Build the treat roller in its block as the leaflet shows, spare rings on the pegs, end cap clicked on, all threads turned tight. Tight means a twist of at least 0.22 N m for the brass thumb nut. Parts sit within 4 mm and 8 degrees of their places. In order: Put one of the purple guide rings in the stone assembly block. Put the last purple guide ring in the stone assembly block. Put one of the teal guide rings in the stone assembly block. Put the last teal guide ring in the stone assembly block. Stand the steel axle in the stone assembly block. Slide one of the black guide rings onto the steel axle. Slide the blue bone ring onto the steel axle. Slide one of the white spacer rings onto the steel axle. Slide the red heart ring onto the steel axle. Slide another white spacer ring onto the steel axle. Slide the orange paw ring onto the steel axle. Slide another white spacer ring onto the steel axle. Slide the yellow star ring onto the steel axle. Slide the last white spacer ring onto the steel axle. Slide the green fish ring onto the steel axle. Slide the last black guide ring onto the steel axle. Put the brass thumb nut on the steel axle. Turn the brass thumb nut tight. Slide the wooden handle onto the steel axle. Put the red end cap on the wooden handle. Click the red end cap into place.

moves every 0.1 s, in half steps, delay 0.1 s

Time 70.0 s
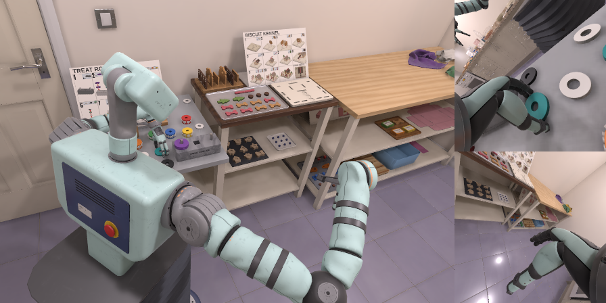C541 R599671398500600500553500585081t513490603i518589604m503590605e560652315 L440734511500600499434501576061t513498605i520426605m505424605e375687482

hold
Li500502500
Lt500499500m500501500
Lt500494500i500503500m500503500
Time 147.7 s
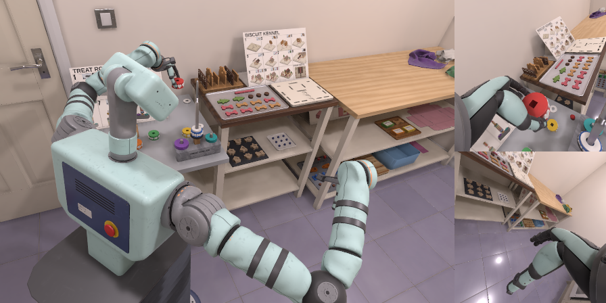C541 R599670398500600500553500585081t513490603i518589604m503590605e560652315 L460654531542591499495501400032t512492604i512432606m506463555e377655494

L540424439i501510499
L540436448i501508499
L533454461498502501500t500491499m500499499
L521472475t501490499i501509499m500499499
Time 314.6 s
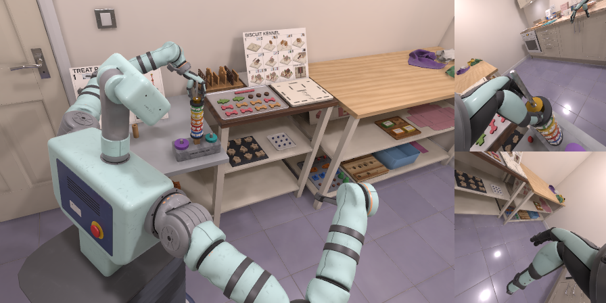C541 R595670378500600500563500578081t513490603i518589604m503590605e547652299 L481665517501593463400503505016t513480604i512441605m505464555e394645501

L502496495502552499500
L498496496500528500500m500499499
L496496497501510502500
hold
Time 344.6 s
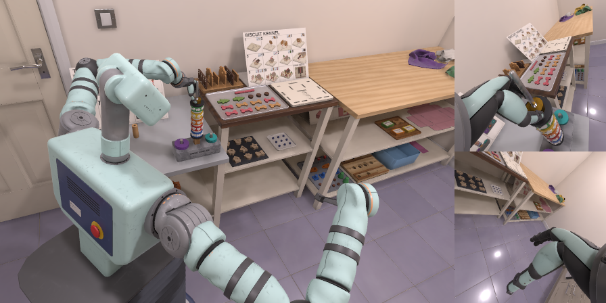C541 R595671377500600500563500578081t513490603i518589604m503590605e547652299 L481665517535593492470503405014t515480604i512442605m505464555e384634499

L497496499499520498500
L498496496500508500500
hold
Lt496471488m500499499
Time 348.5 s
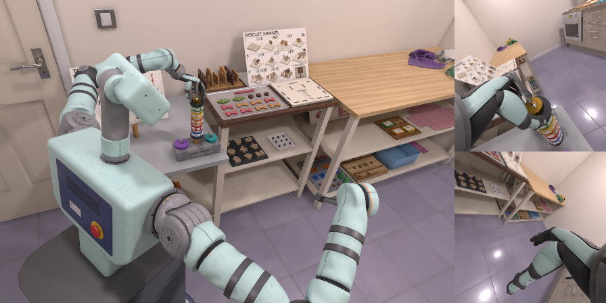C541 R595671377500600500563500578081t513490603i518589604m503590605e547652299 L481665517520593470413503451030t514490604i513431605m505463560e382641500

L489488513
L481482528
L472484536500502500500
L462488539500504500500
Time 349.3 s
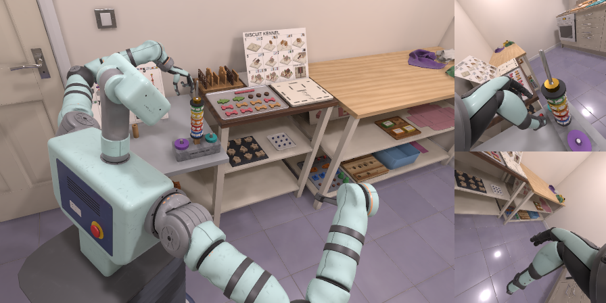C541 R595671377500600500563500578081t513490603i518589604m503590605e547652299 L466664527518593468409503458029t513490604i513432605m505464562e376641498

L411542517498524501500
L416552517498524501500
L419558515499524503500
L419558515499524503500
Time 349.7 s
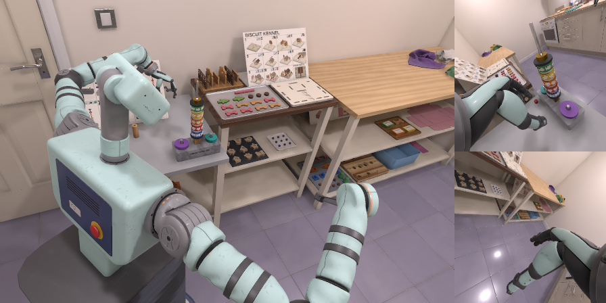C541 R595670377500600500563500578081t513490603i518589604m503590605e547652299 L447674531511593465403502475029t513490604i513432605m505464562e366644494

L421558514498524501500
L422558515498524501500
L422558515501524502500
L421558514501524502500e502540499
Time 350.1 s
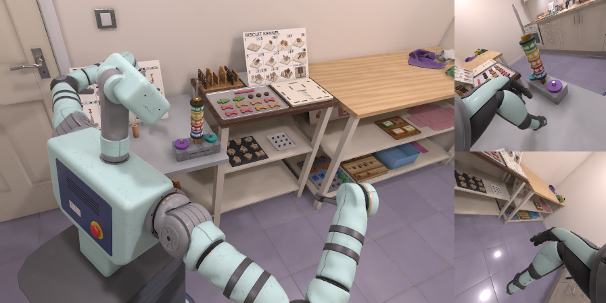C541 R595670377500600500563500578081t513490603i518589604m503590605e547652299 L429688534504593463400502493029t513490604i513432605m505464562e362648492

L421558514499522503500e505552497
L423562513499522503500e516560500
L433566511499520503500e523556501
L448568508499516503500e527544503
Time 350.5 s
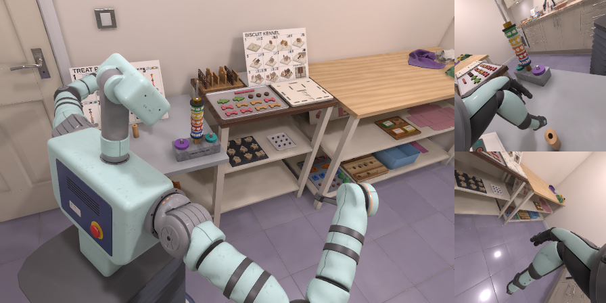C541 R595670378500600500563500578081t513490603i518589604m503590605e547652299 L412702537498593463401502510029t513490604i513432605m505464562e362659491

L470560503502510504500e523538504
L489546501e521534500
L497524499501502502500e516522500
hold
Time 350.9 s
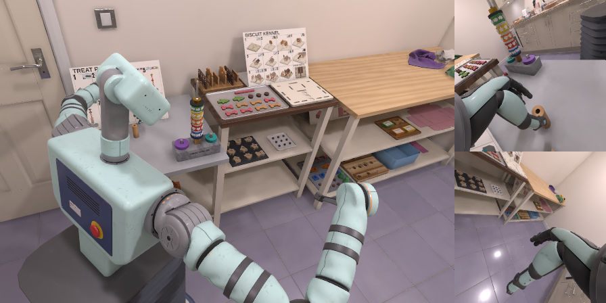C541 R595670378500600500563500578081t513490603i518589604m503590605e547652299 L406714538495593463401501516029t513490604i513432605m505464562e366667491

L499498498
hold
L499500498t499497500i500503500
L500514500t500495500i501505500
L500528500t500485498i501515498m500500498
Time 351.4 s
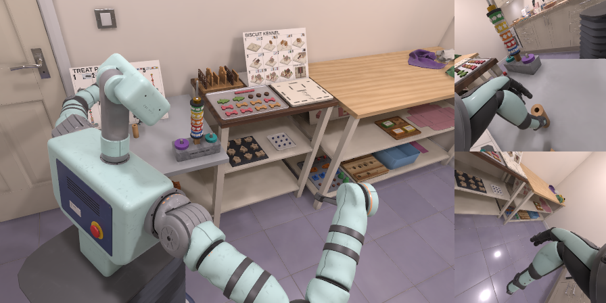C541 R595670378500600500563500578081t513490603i518589604m503590605e547652299 L406715538494593463401500517029t513489604i513433605m505464562e367668491

L500532500t500497500i500503500m500500501
L500528500500498500500t500502500i500497500m500500501
L501514497
L499502498
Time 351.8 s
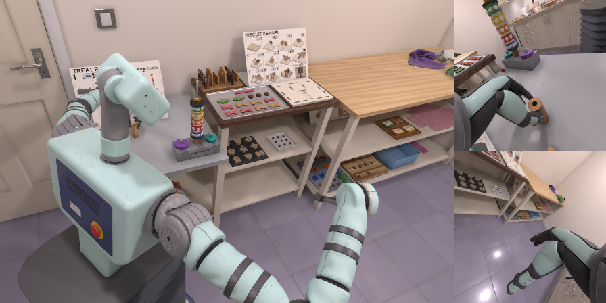C541 R595670378500600500563500578081t513490603i518589604m503590605e547652299 L406722538495593463401501516018t513482604i513439605m505464562e370672491

hold
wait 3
L501496497
hold
hold
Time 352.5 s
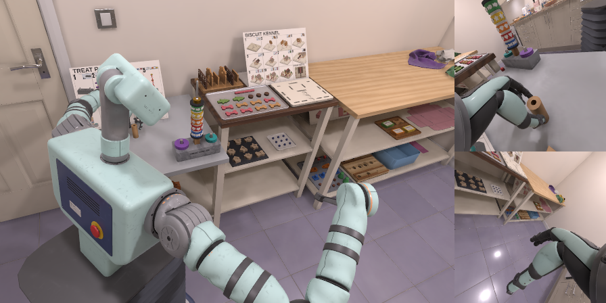C541 R595670378500600500563500578081t513490603i518589604m503590605e547652299 L406723538495593463401501516024t513486604i513435605m505464563e370672491

L499496498
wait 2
Lt500495500i500504500
hold
Lt500495500i500505500
Lt500496500i500504500
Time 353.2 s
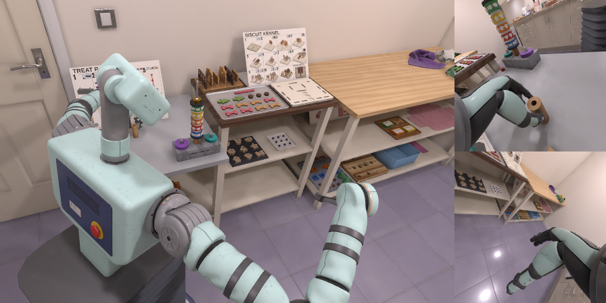C541 R595670378500600500563500578081t513490603i518589604m503590605e547652299 L406722538495593463401501516019t513483604i513438605m505464563e370672491

Lt500496500i500504500
Li500504500
Lt500496500i500504500
Lt500496500i500504500
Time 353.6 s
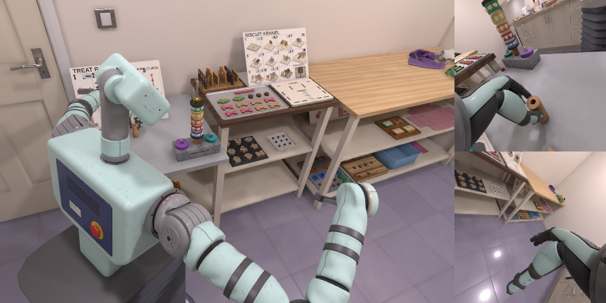C541 R595670378500600500563500578081t513490603i518589604m503590605e547652299 L406722538495593463401501516014t513479604i513442605m505464563e370672491

Lt500499500i500501500
Lt500496499i500505499m500500498
Lt500493498i501508498m500500497
hold
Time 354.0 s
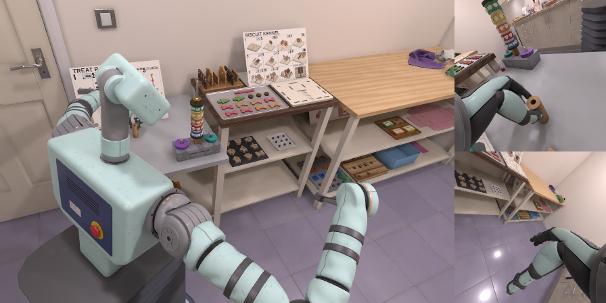C541 R595670378500600500563500578081t513490603i518589604m503590605e547652299 L406722538495593463401501516012t513478605i513443605m505464562e370672491

Lt501491498i501509498m500500497
Lm500500497
L498490496
L498480496m500500497
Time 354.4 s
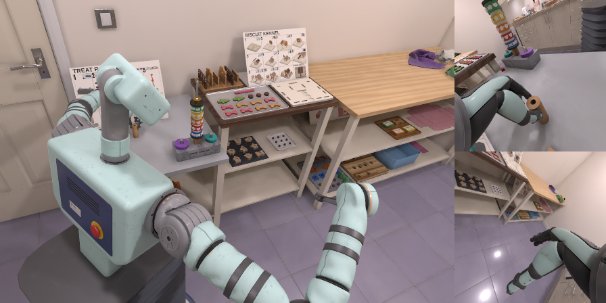C541 R595670378500600500563500578081t513490603i518589604m503590605e547652299 L406722538495593463401501516011t513478604i513444605m505463558e370672491

L499466498
L501452497
L509440495i501508498m500500498
L521434493500496500500
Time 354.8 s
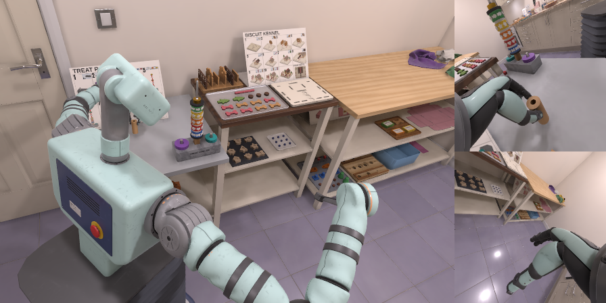C541 R595670378500600500563500578081t513490603i518589604m503590605e547652299 L407714538494593463401500516011t513478604i513444605m505463556e368669491

L536430491500492500500
L550424486499492498500m500499498
L558420484499490498500
L560418485499490498500
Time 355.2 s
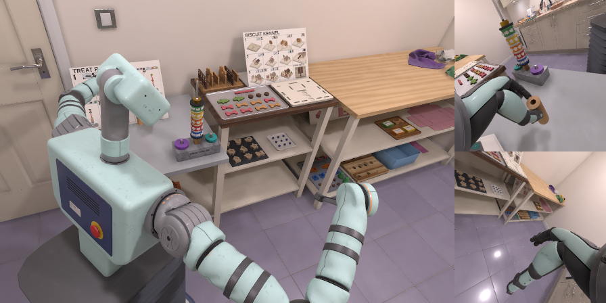C541 R595670378500600500563500578081t513490603i518589604m503590605e547652299 L416699536496593463401500511012t513478604i513444605m505463554e365663492

L560416485499490498500
L560416485500490500500
L562418484500490500500
L562418484499490498500
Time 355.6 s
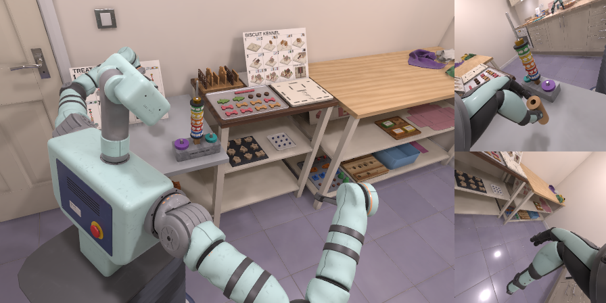C541 R595670378500600500563500578081t513490603i518589604m503590605e547652299 L430681534499593463400500503012t513478604i513444605m505462553e367656494

L559418483499490498500
L560418485499488498500
L560416485501488497500
L560416485502490499500
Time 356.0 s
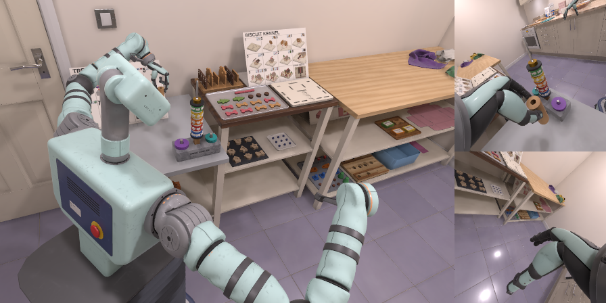C541 R595670378500600500563500578081t513490603i518589604m503590605e547652299 L444663531502593462400500495012t513478604i513444605m505462553e373649497

L562420484500490500500
L564420483499490498500
L566422482499490498500
L568426483502490499500
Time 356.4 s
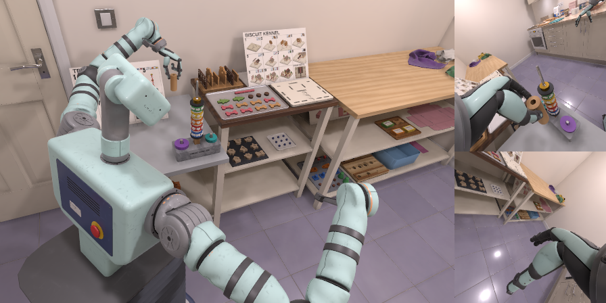C541 R595670378500600500563500578081t513490603i518589604m503590605e547652299 L459646528505593463401500487012t513478604i513444605m505462553e384641500

L568430483502488499500
L570434482499488498500
L562444484501492497500
L548458487502494499500
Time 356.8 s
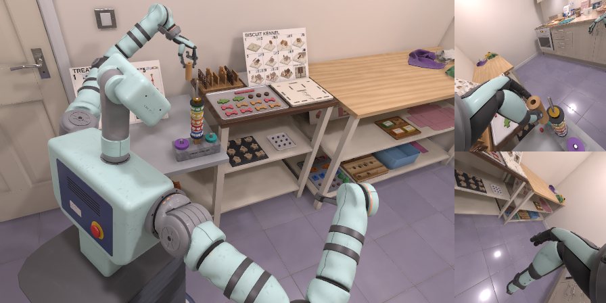C541 R595671377500600500563500578081t513490603i518589604m503590605e547652299 L475631525508593463402500479012t513478604i513444605m505462553e398632501

L527474492
L509488495
hold
hold
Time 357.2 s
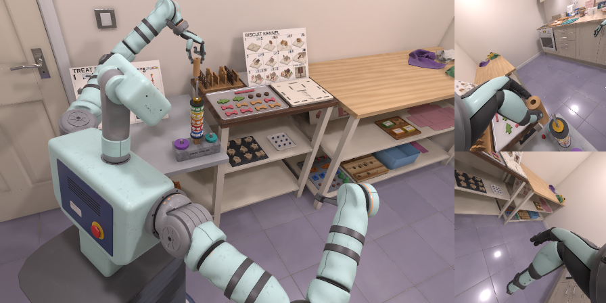C541 R595671377500600500563500578081t513490603i518589604m503590605e547652299 L480627524508593464403500478012t513478604i513444605m505462553e405628500

L496498500499498498500
hold
hold
L499500482501500497500
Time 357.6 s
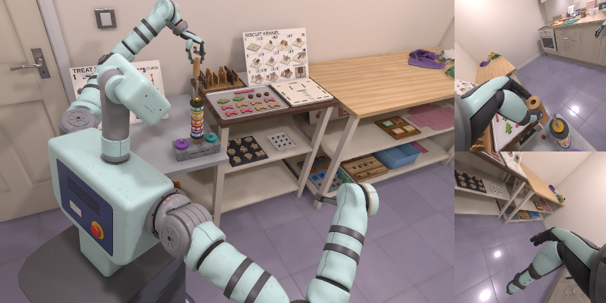C541 R595671377500600500563500578081t513490603i518589604m503590605e547652299 L480627524509593463403501477012t513478604i513444605m505462553e405628500

L502502467502500495500
L502502470
L499502478500500496500
L499506489
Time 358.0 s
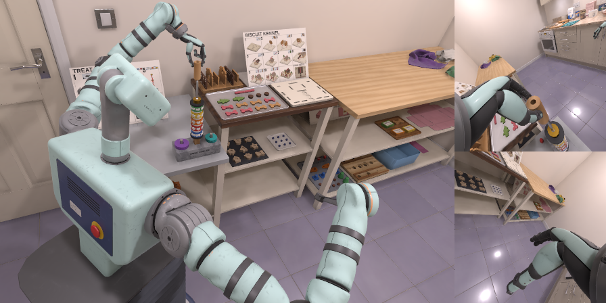C541 R595670377500600500563500578081t513490603i518589604m503590605e547652299 L481628518512593464403503477012t513478604i513444605m505462553e402630500

L498516496
L497524499
L497530499
L497544499
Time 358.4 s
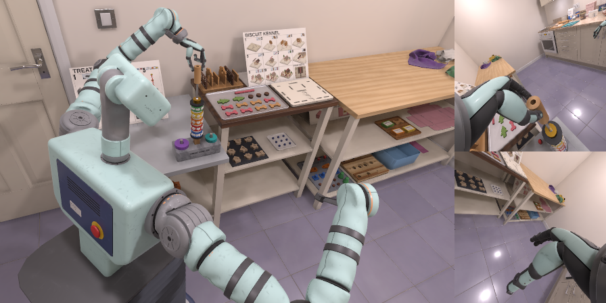C541 R595671377500600500563500578081t513490603i518589604m503590605e547652299 L482633518513593464403504476012t513478604i513444605m505462553e399634501

L497556499
L497558499
L497552499
L497540499
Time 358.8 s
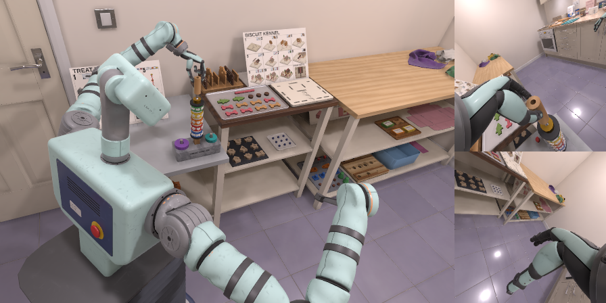C541 R595671377500600500563500578081t513490603i518589604m503590605e547652299 L482645517513592464403504476012t513478604i513444605m505462553e396641502

L497526499
L496512497
hold
hold
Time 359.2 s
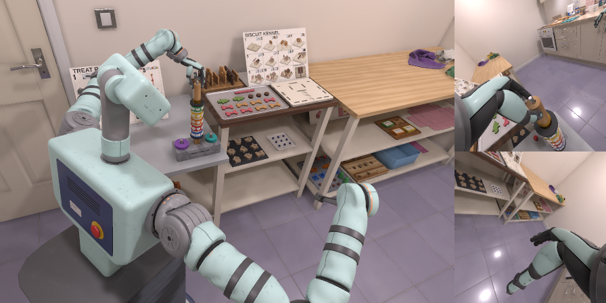C541 R595670377500600500563500578081t513490603i518589604m503590605e547652299 L482650517513592464403504477012t513478604i513444605m505462553e394645502

hold
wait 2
L496498500
hold
hold
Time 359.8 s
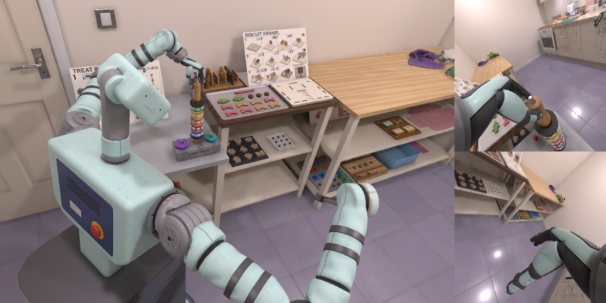C541 R595671377500600500563500578081t513490603i518589604m503590605e547652299 L481650518513592464403504477012t513478604i513444605m505462553e394645501

L497496499
hold
Lt501494499i501506499
Lt500498500i500502500
Lt500501500i500499500
Lt500501500i500499500
Lt500502500i500498500
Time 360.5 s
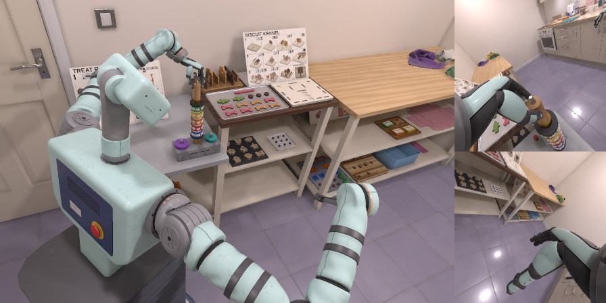C541 R595671377500600500563500578081t513490603i518589604m503590605e547652299 L481650518513592464403504477013t513478605i513443606m505462553e394645501

Lt500502500i500498500
Lt500506500i500494500m500500501
Lm500501505
Lm500500505
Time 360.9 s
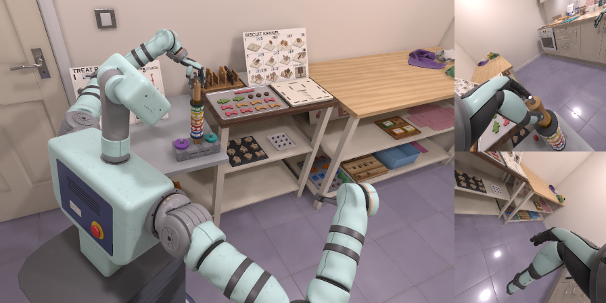C541 R595671377500600500563500578081t513490603i518589604m503590605e547652299 L481650518513592464403504477017t513481605i513441606m505462553e394645501

Lm500500505
Lm500500505
hold
Lm500500503
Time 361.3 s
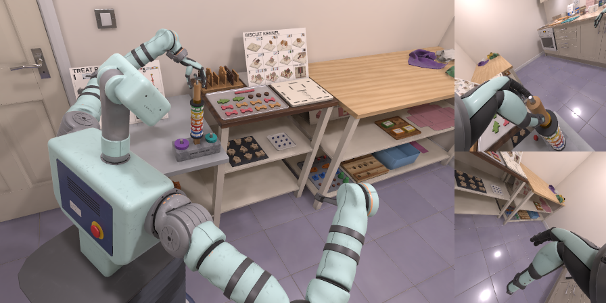C541 R595671377500600500563500578081t513490603i518589604m503590605e547652299 L481650518513592464403504477023t513485605i513436606m505463559e394645501

Lm500500502
L496496502
L494488515
L491482530
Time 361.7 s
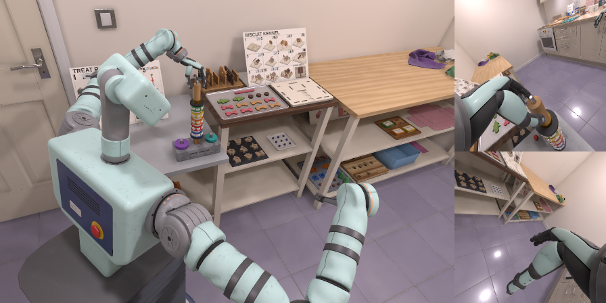C541 R595671377500600500563500578081t513490603i518589604m503590605e547652299 L481650518513592464403504477023t513485605i513436606m505463562e394645501

L489482538
L490484535
L493490520500500500500
L495496507
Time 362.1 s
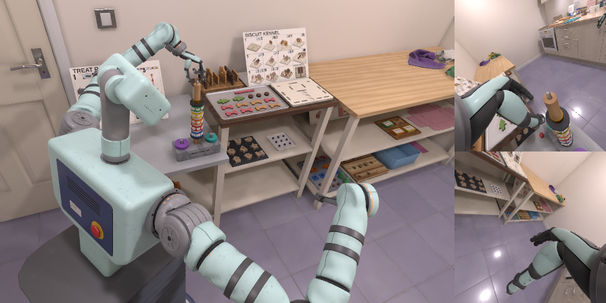C541 R595671378500600500563500578081t513490603i518589604m503590605e547652299 L479647526513592464403504477023t513485605i513436606m505463562e397642502

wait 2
Li500499500
Lt500503500i500496500m500500503
Lt500510501i502488501m499496519
Lt500519500i504481500m499476537
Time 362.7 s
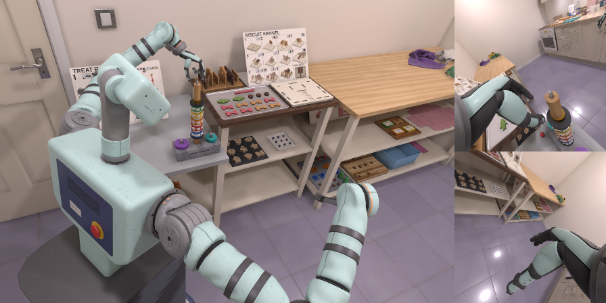C541 R595671377500600500563500578081t513490603i518589604m503590605e547652299 L479647526513592464403504477024t513486605i513435606m505463563e398642502

Lt500521499i505482499m499456538
Lt500517498i505487498m500455525
Li504492498m502466508
Lm501483501
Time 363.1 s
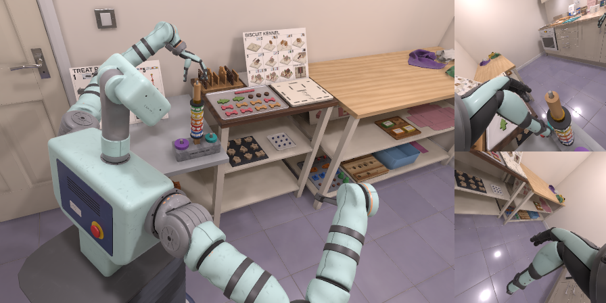C541 R595670377500600500563500578081t513490603i518589604m503590605e547652299 L479647526513592464403504477073t512507604i518415606m504428605e398642502

Lm501492499
hold
L496504502t500492501i500506501m500503500
L497524511502502499500t500487501i500512501m500510500
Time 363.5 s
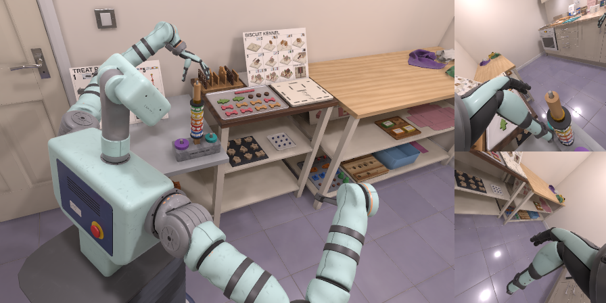C541 R595671377500600500563500578081t513490603i518589604m503590605e547652299 L479647526513592464403504477081t512510603i520411604m505411605e398642502

L496546523506502499500t500485501i500514501m500512500
L494570535508502498500t500488500i500511500m500512500
L493588541510502497500t500488500i500511500m500512500
L495596541512502498500t500487500i500511500m500512500
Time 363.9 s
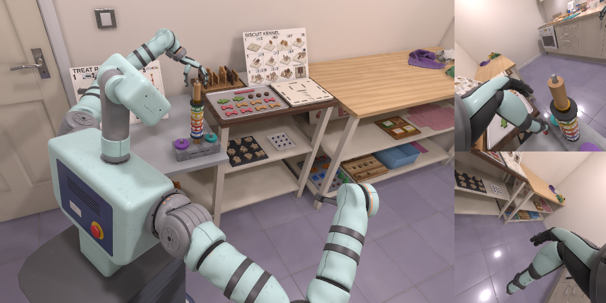C541 R595671377500600500563500578081t513490603i518589604m503590605e547652299 L479657531513593467403506478060t513496605i520425606m505422605e397647502

L502598538512502498500t500493500i500511500m500512500
L510600531512502498500t500495500i500505500m500505500
L518600524512502498500t500497500i500504500m500505500
L527600517512502498500t500495499i500503499m500502499
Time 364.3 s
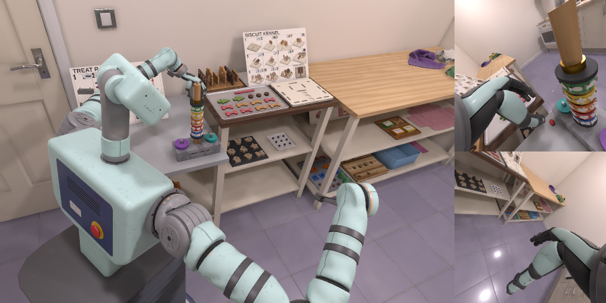C541 R595670377500600500563500578081t513490603i518589604m503590605e547652299 L480679540514596475402509481037t513485605i520437606m505435605e399659500

L534600509511502496500t500501500i500501500m500501500
L539598501511502496500t500501500m500501500
L542596498512502498500t500501500
L539594497511502499500m500501500
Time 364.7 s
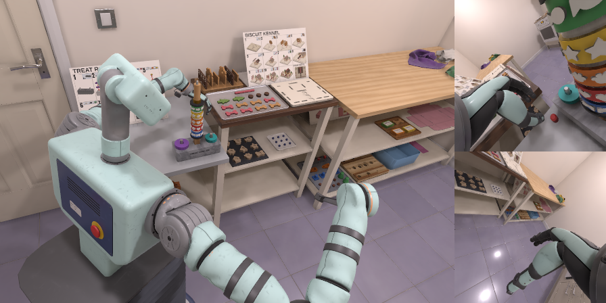C541 R595671377500600500563500578081t513490603i518589604m503590605e547652299 L487702543516597482402513483034t513484604i520438605m505437605e407670497

L530588497508502498500
L517572498
L505548497
L499522498
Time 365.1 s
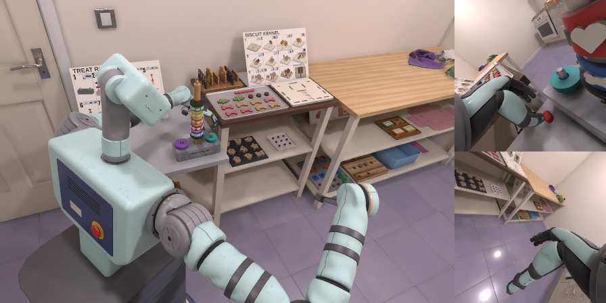C541 R595671377500600500563500578081t513490603i518589604m503590605e547652299 L494722543516598487402514486033t513483604i520438606m505438605e417676493

L496504497503498501500
L496496497
hold
L497500499
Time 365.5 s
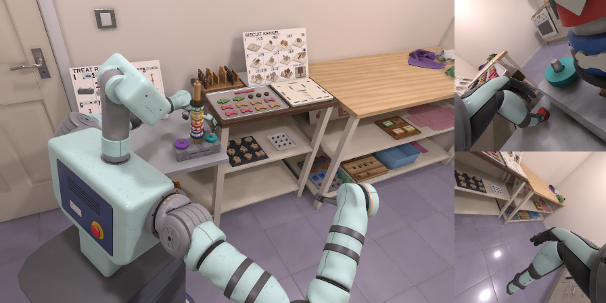C541 R595671377500600500563500578081t513490603i518589604m503590605e547652299 L494726543516598489402514485033t513483604i520438606m505438605e417677492

L498516501499500498500
L496528502
L497532499
L496524497
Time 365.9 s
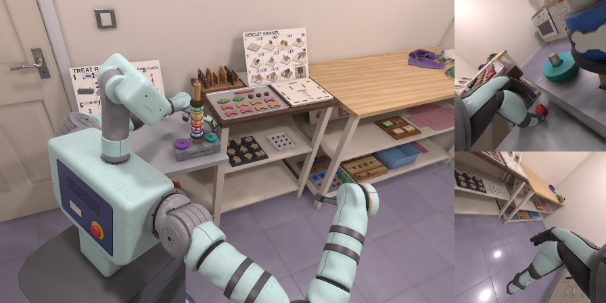C541 R595671377500600500563500578081t513490603i518589604m503590605e547652299 L494729544517598488402515485033t513483604i520438606m505438605e420678491

L496510497
hold
hold
hold
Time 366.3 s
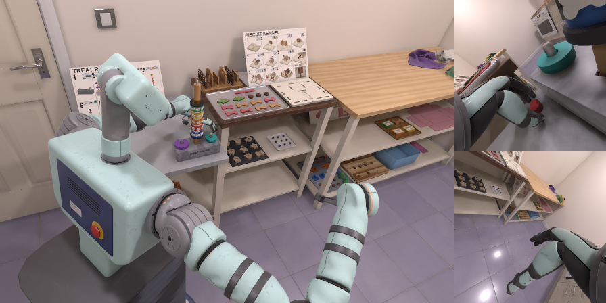C541 R595671377500600500563500578081t513490603i518589604m503590605e547652299 L494733544517598488402515485033t513483604i520438606m505438605e423677490

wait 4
Lt500497500i500505500m500504500
Lt500496500i500506500m500505500
Lt500496500i500506500m500505500
Lt500496500i500506500m500505500
Lt500496500i500506500m500505500
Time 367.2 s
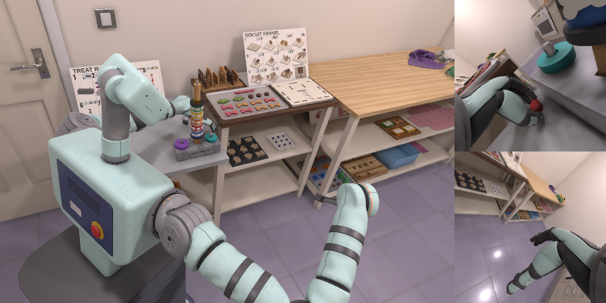C541 R595671377500600500563500578081t513490603i518589604m503590605e547652299 L494733544517598488402515485025t513480604i520443606m505442605e423677490

Li500506500m500505500
Lt500496500m500505500
Lt500501500i500501499m500505500
Lm500505500
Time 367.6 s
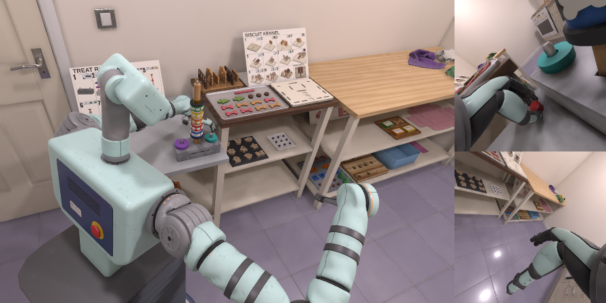C541 R595671377500600500563500578081t513490603i518589604m503590605e547652299 L494733544517598488402515485018t513478605i520448606m505448605e423677490

L495496496t500497500i499504499m500501500
Lt501491498i499506499m500501499
Lm500500499
Lm500502499
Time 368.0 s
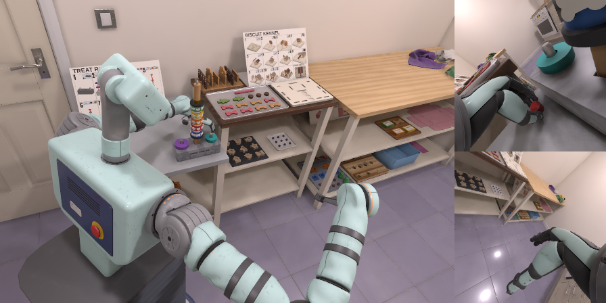C541 R595671377500600500563500578081t513490603i518589604m503590605e547652299 L494733544517598488402515485017t512479605i520449606m505450606e422678490

Li499506499
L499492498
L499482498i499506498
L496470497
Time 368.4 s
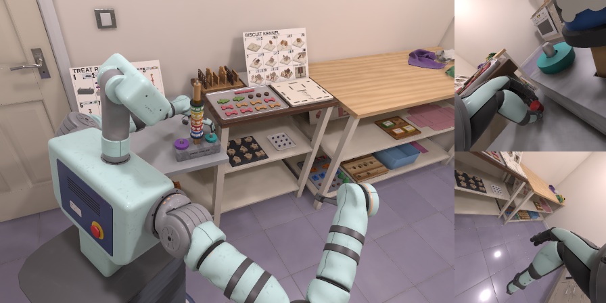C541 R595671377500600500563500578081t513490603i518589604m503590605e547652299 L494733544517598488402515485016t512477604i520449606m505450605e422678490

L494454497t501492499i499506498
L494440497
L488432495500502500500t501491498i499506498m500503499
L482422492t501490498i499507498e460478519
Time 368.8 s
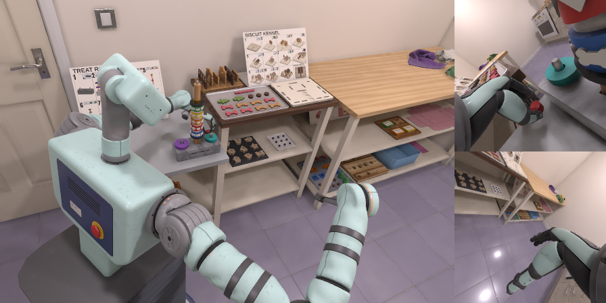C541 R595671377500600500563500578081t513490603i518589604m503590605e547652299 L494724544517598488402515485016t512478605i521449606m505450605e417677492

L475412491499504498500
L471404489499506498500i498507498
L470400487t502491498
L468398488499504498500
